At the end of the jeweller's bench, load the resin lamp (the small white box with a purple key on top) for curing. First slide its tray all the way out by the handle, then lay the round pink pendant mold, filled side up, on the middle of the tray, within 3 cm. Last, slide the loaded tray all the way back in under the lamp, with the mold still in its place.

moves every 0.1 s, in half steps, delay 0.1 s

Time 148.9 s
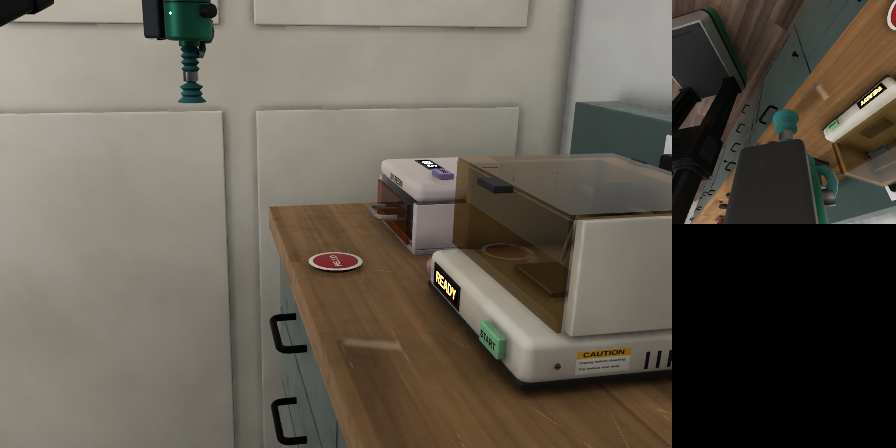C516 R468516404500600500556500583040e459477382

hold
R503502505500502500500
R506504514503506499500
R514510530506514495500
R521516547510524495500
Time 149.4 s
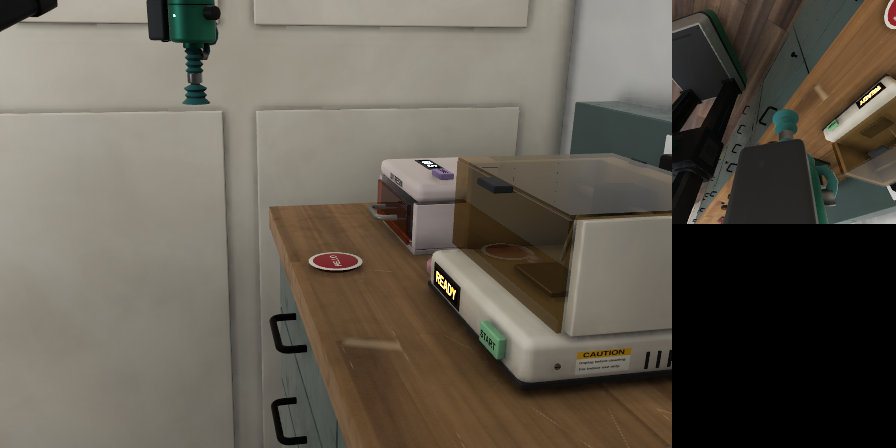C516 R469517406501600501558499581040e460477383

R527522561511530493500
R531524569513534494500
R532526571513536492500
R532526571513536492500
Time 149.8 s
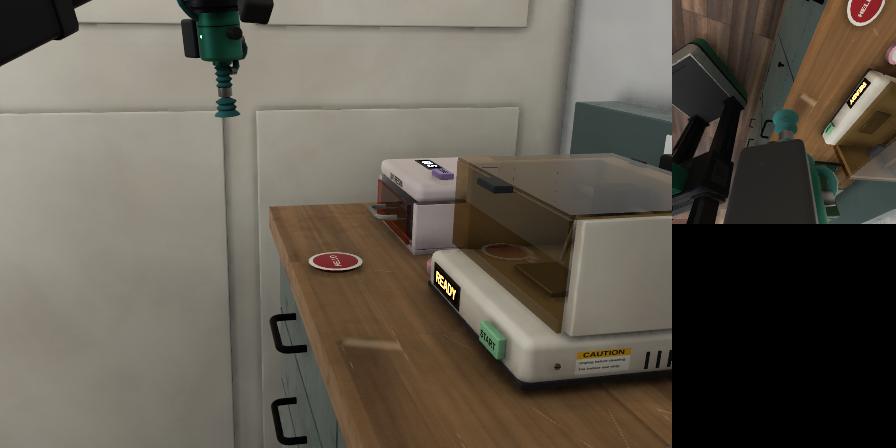C516 R475521419506599508574490566040e463481391

R531526573513538492500
R532524571513536492500
R534526572516536490500
R534526572514536490500
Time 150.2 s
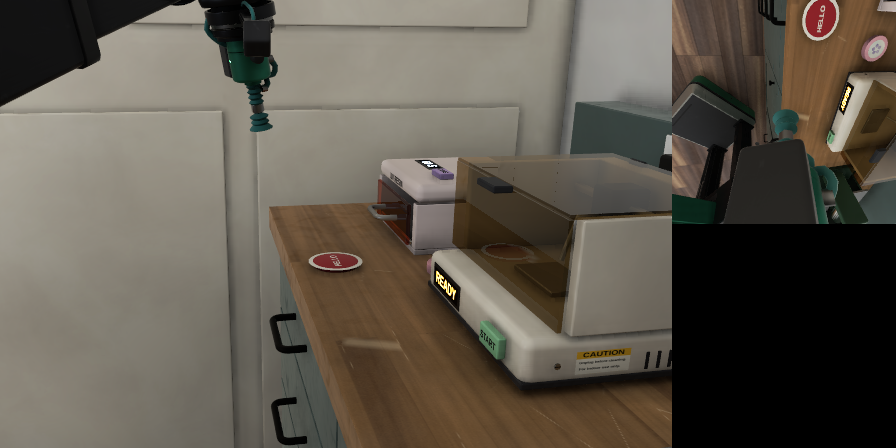C516 R481527433515598514588480544040e465486403

R533526574513538492500
R531526573513536492500
R532524571515536492500
R532524571515536492500
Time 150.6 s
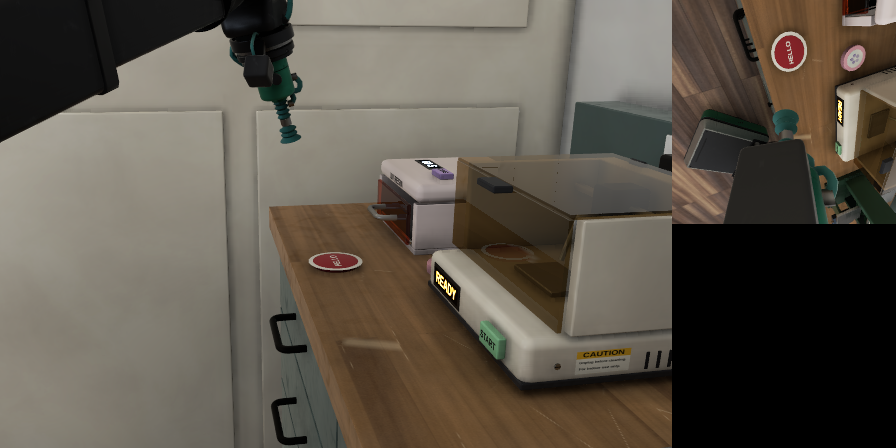C516 R488532449526595519594471517040e467491415

R532526571513536492500
R531526573513536492500
R532526571513536492500
R534524572514536490500
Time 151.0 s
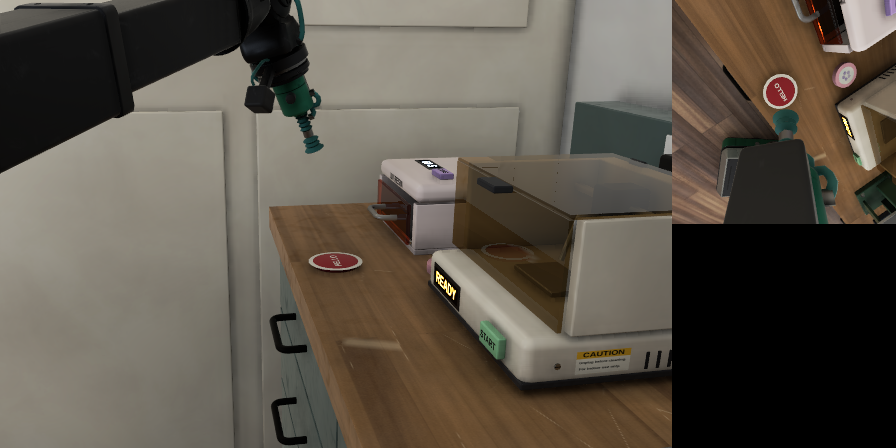C516 R494538463536591520593466490040e469497429

R534526570514536490500
R535530568513538492500
R537532560515538492500
R540536553515536492500
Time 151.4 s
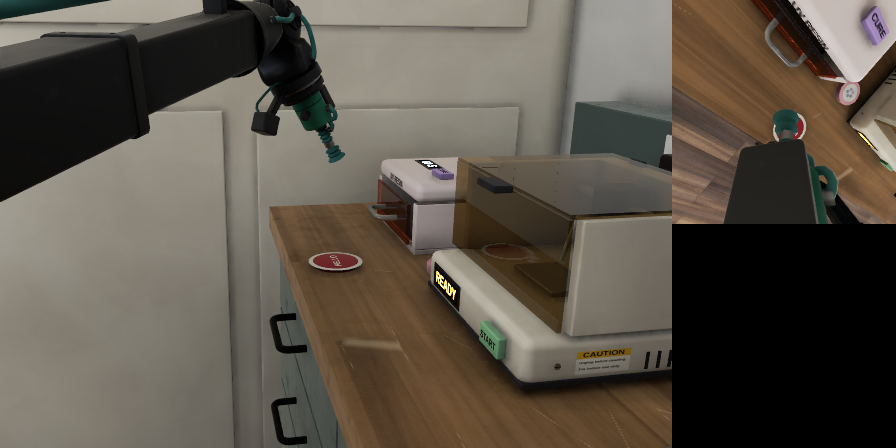C516 R502543477546587517585463462040e471504444

R542540541513534492500
R544540533511532491500
R536534520508526494500
R524524510508518496500
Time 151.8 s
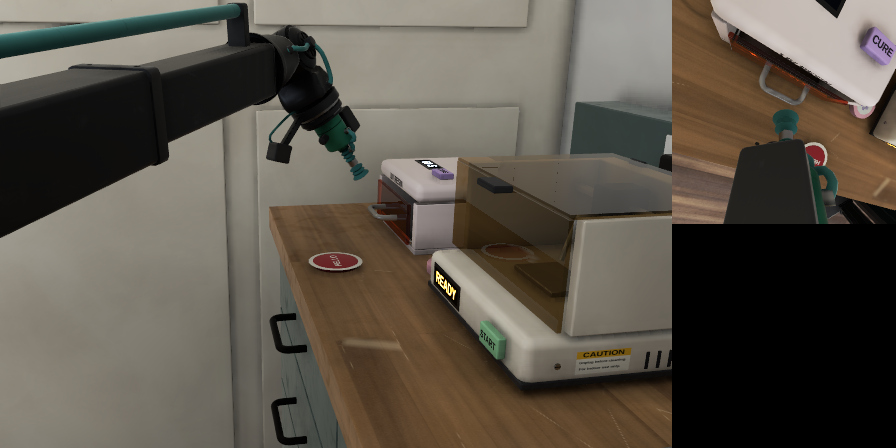C516 R510551486555583513571462440040e475513455

R515514505
hold
R502502501500500500500
hold
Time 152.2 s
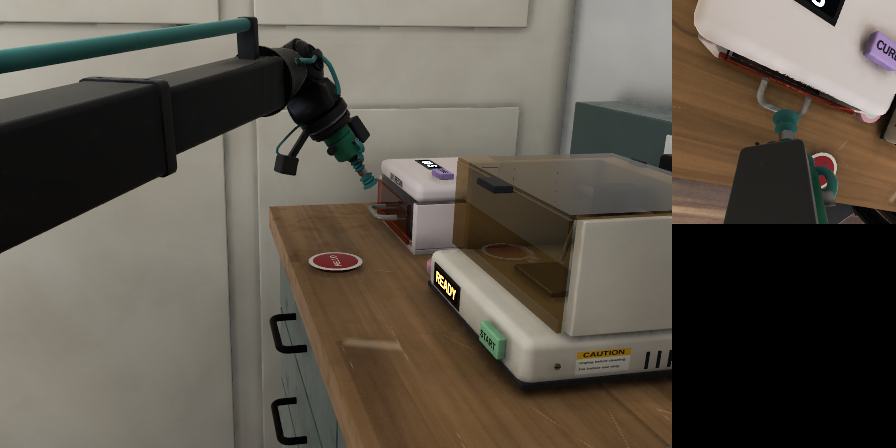C516 R513554487556582512567463435040e478516457

hold
R503504499
R509510499
R517520499500502500500
R523530499
R523532499
